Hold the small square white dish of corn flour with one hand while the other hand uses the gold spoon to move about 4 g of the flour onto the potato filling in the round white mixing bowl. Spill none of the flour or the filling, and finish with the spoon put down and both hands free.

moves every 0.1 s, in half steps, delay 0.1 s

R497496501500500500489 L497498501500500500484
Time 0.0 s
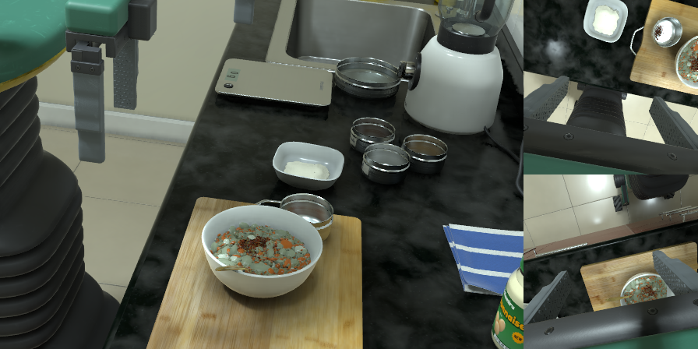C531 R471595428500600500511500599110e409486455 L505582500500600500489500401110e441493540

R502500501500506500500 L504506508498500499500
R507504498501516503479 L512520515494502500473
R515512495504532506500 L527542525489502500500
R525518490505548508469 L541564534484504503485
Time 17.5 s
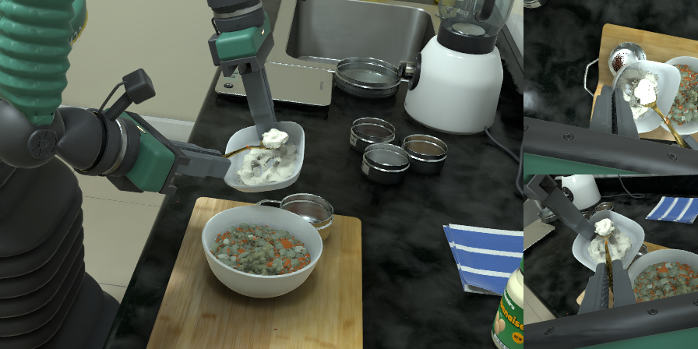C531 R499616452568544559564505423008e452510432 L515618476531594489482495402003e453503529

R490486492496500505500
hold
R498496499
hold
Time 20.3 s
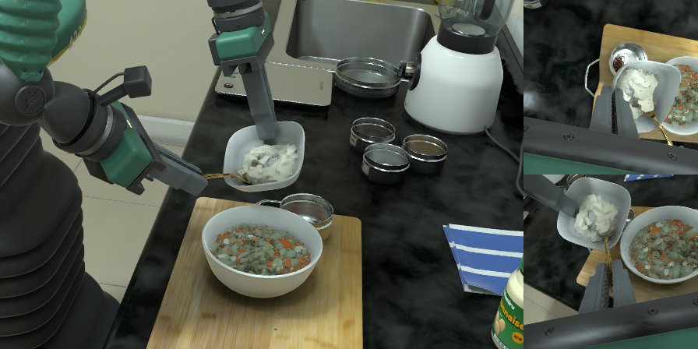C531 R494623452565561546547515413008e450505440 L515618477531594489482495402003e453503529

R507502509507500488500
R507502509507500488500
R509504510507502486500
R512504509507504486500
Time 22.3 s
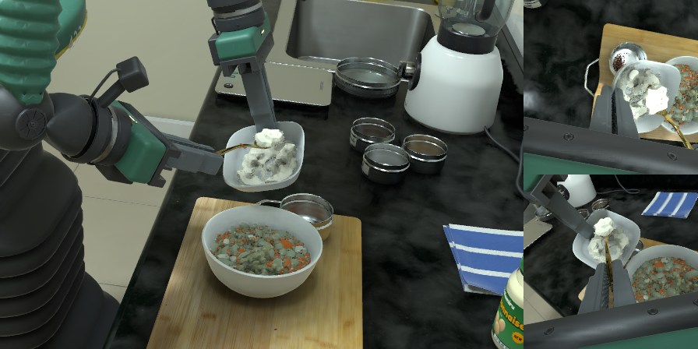C531 R497614450567547557562506422008e451507434 L515618477531594489482495402003e453503529

R498494499
hold
hold
hold
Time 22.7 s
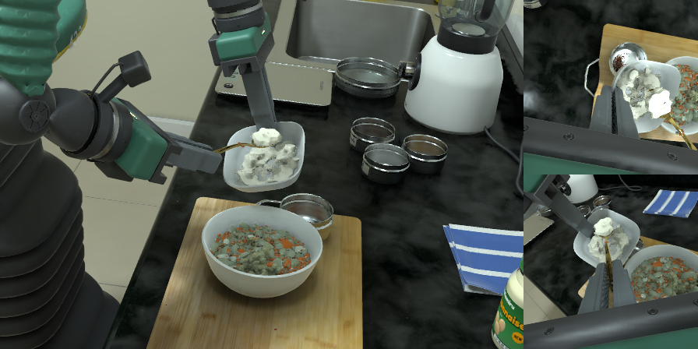C531 R497613450566549558563506423008e449506435 L515618477531594489482495402003e453503529

hold
R498500493497500501500
R498502482497500503500
R498504470495500507500
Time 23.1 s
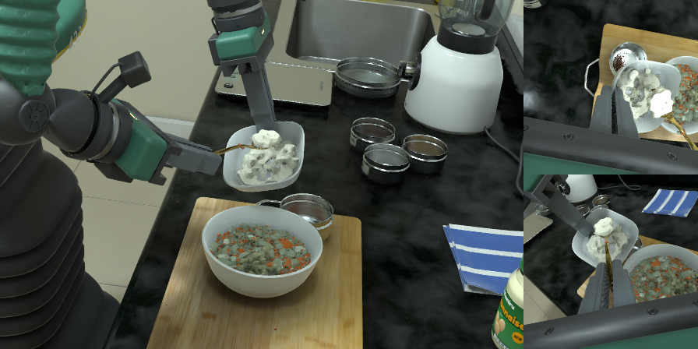C531 R497614448565549557563505423008e449506435 L515618477531594489482495402003e453503529

R500504460492502510500
R500504455491502512500
R498506454489500513500
R498506454486500516500
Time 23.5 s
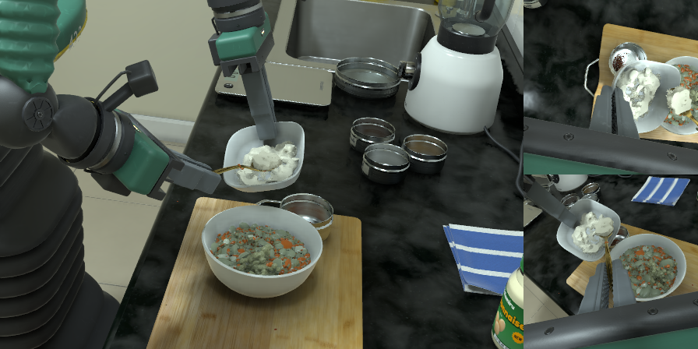C531 R497615440562557554562506422008e448505435 L515618477531594489482495402003e453503529

R498504452482500521500
R501500458480500525500e494484534
R500496466478500526500e494484540
R502490482478500526500
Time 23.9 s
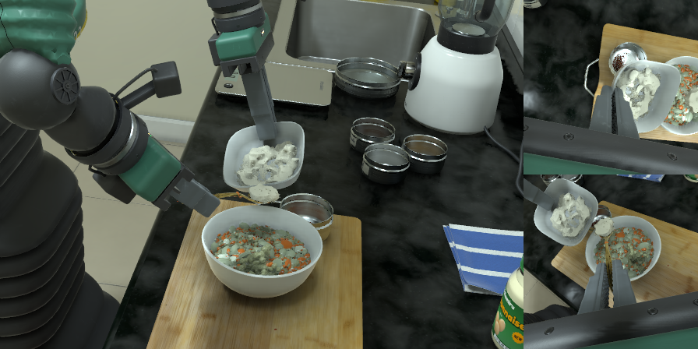C531 R497617430551572547562506422008e446503438 L515618476531594489482495402003e453503529

R505486493478500526500
R508484501477500528500
R511482506474500529500
R512480509474500531500
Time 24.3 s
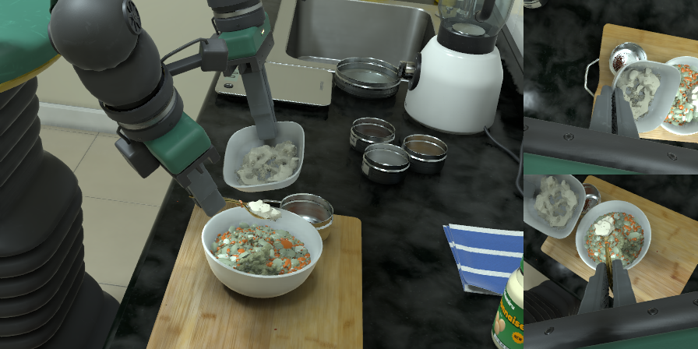C531 R499614428536587534561506421008e443498448 L515618477531594489482495402003e453503529

R513480511474500531500
R514482514474500531500
R516484514473500533500
R515486516474500531500
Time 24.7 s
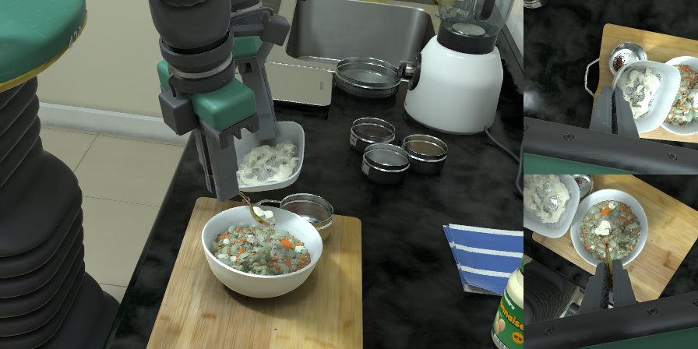C531 R502611430515597516560504420008e444498460 L515618477531594489482495402003e453503529

R515488516476500530500
R515488516477502528500
R513490516478502524500
R512494515482500519500
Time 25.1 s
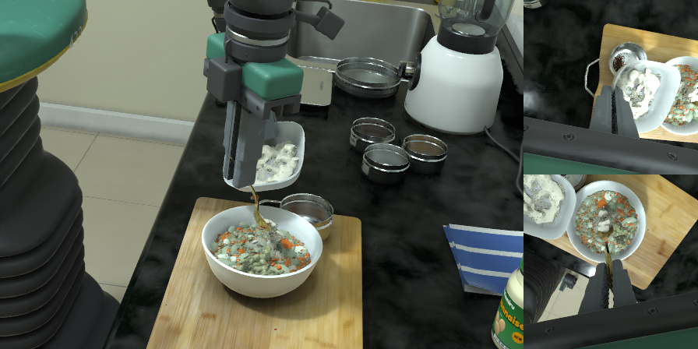C531 R506609432495600499558503419008e450504471 L515618477531594489482495402003e453503529

R508496512487500517500
R504496508492500510500
hold
R494500493503496499500 L500496506497500501500
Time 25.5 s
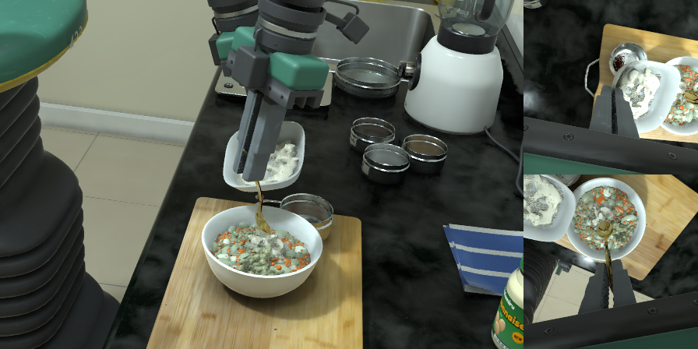C531 R508608434485598491558501419008e456510477 L515618477531594489482495402003e453503529

R489504483507492494500 L505496517497502503500
R485510467514486486500 L513496533495502509500
R482516455520480482500 L519496546491502512500
R480520450523478479500 L525494554488504515500
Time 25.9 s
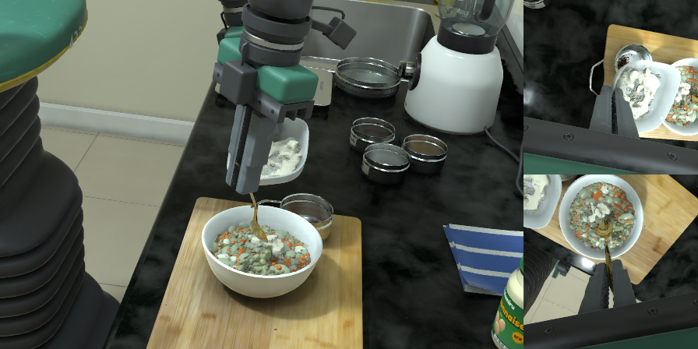C531 R506610429491600497564503423008e454508473 L517618481527595486481492402003e455503533

R481522453524478477500 L527494559486504516500
R484524462521482478500 L530494564486504516500
R490526475518484481500 L529498566487504517500
R496528488517486483500 L529506566487504517500e546536579
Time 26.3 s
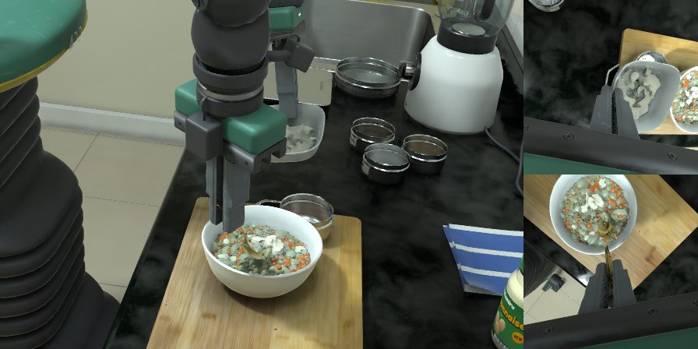C531 R503616420506599512575504434008e452504458 L523617493516596477479481404003e463504547

R501528496518488485500 L529520566486504516500
R504530500518490487500 L532538569485504518500
R506530502517492489500 L532552569487504519500
R503528503517496489500 L530560564487504517500
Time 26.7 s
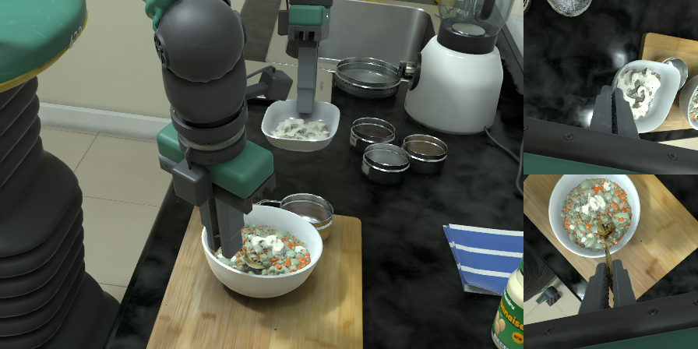C531 R504623418514596525581504441008e454507448 L530624507503595468480469407003e472513563

R502526505517498489500 L524562556489502513500
R500526506517500489500 L515556540493502508500
R500524506517500489500 L508548524496500505500
R500520506514500490500 L504542512497500501500
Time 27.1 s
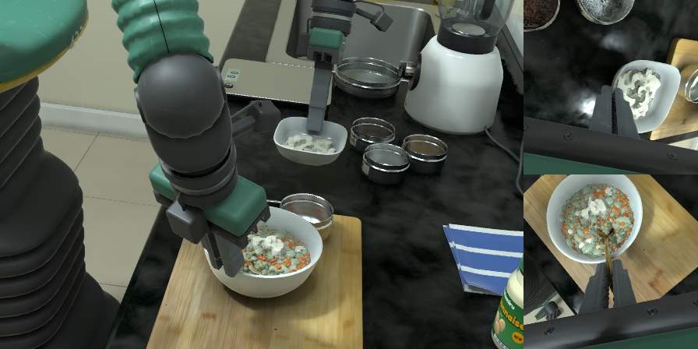C531 R505629419520591537582505443008e457511439 L535636517493592461481461410003e481528573

R499516504512500492500 L502538507497500501500
R499508504 L499532504
L499524504
L499516504
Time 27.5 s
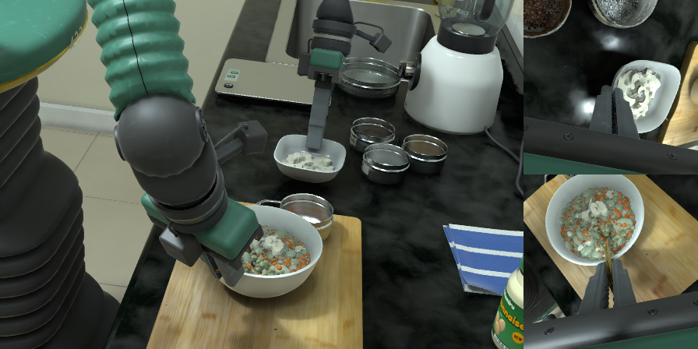C531 R505633420524587543582505444008e458515433 L536645518492591460481460410003e484536574

R497498501 L497512503
L497506501
L498502499
hold
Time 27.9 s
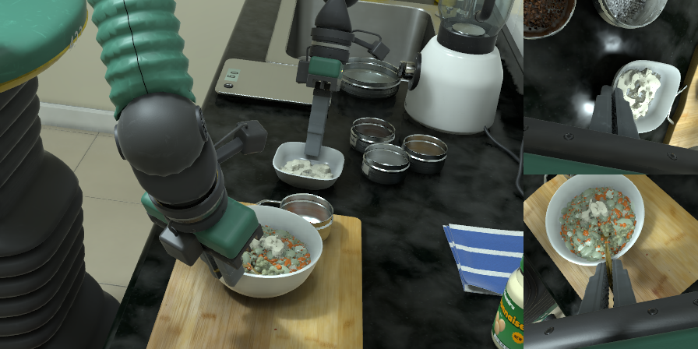C531 R505633420524587543582505444008e458515433 L536648518492592460481460410003e485538574

hold
hold
R499500502500500500524 L497498501500500500521
hold
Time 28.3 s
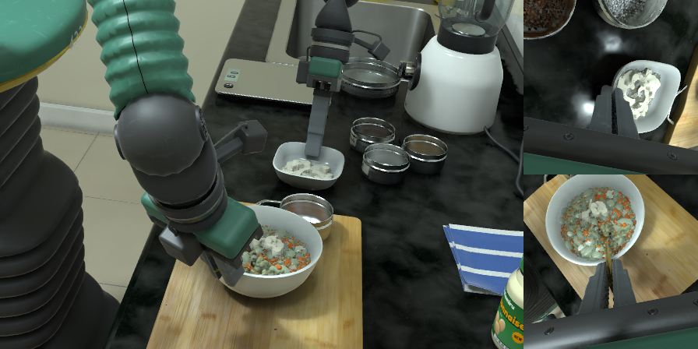C531 R505633420524587543582505444008e458515433 L536648518492592460481460410003e485538574

hold
hold
R496494499 L499496502
R495490496e504502506 L500490504
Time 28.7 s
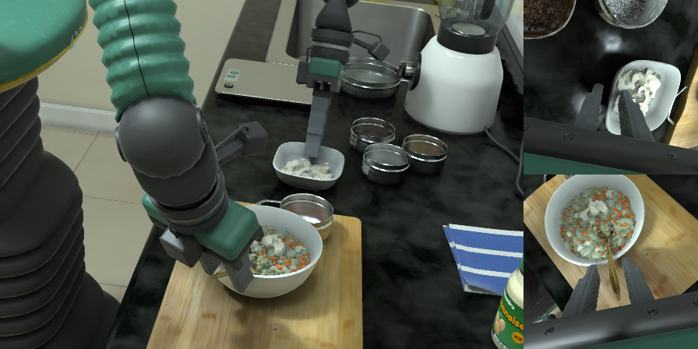C531 R505633420524587543582505444032e458515433 L536648518492592461481460410024e485538574

R493482489 L499482508
R492472486 L500470513
R488462481500500500513 L500460517500500500515
R484452486 L499450521
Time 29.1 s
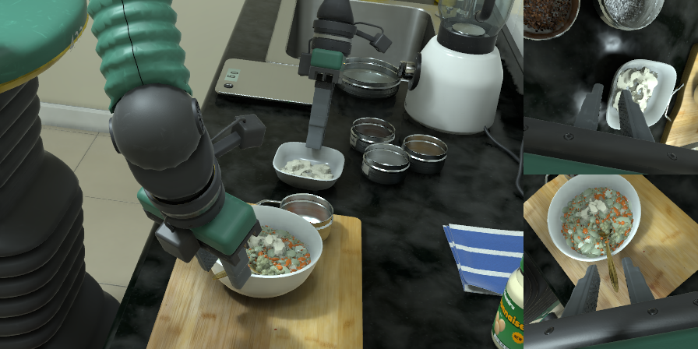C531 R504629417524587543582505443032e457514434 L536644520492592460481460410024e484536575

R481444493500500500533 L495442519500500500539
R474428501 L485426518
R466412506500498500538 L473412520500502500540
R459408506 L465406519500502500529
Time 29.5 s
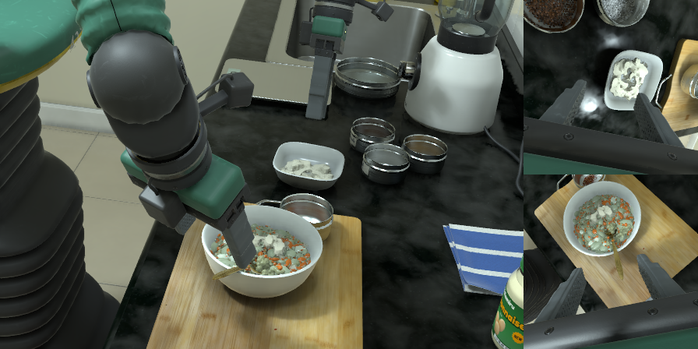C531 R500616416525587543582505443078e451507436 L535631524493592461481460410074e479528577

R460412504501500503525 L464412517499500502529e458448516
R471436504 L472438511499500502500
R486466503 L485466505
R496488500 L495486502
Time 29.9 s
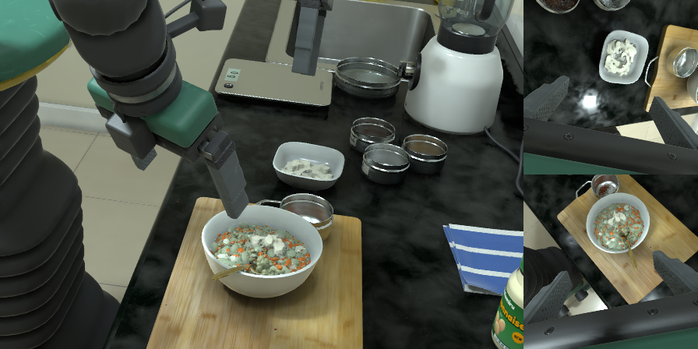C531 R493601417524587543582505443110e441498441 L528616527493592461481460410110e470516580

R500496500
hold
hold
hold
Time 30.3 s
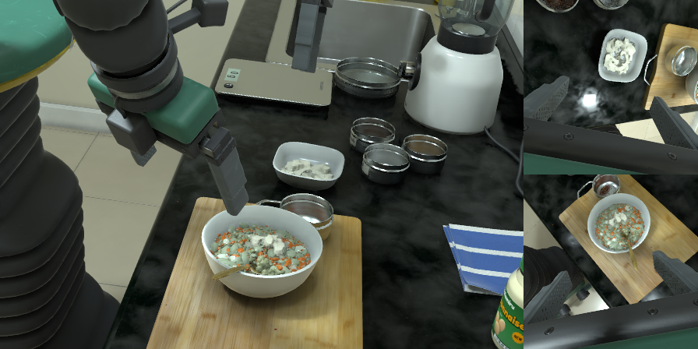C531 R493601417524587543582506443110e440498441 L529615527492592461481460410110e469515580

hold
hold
hold
hold
hold
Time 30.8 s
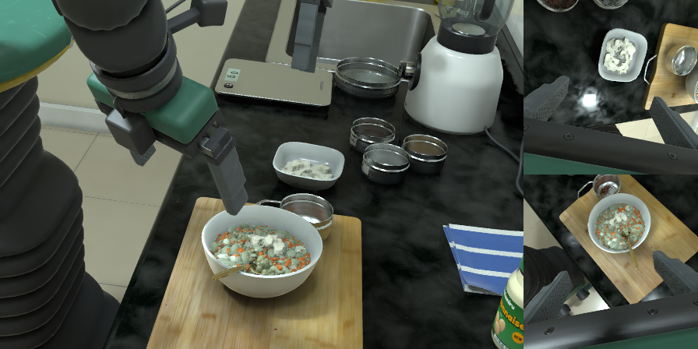C531 R493601417524587543582506444110e440498441 L528615527492592461481460410110e469515580

hold
hold
hold
hold
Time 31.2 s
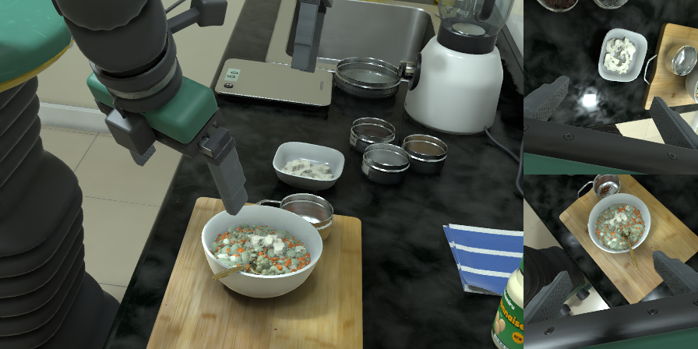C531 R493601417524587543582506444110e440498441 L528615527492592461481460410110e469515580

hold
hold
hold
hold
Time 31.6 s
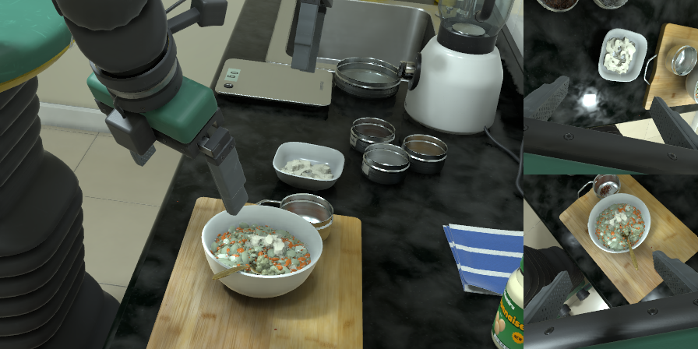C531 R493601417524587543582506444110e440498441 L528615527492592461481460410110e469515580

done
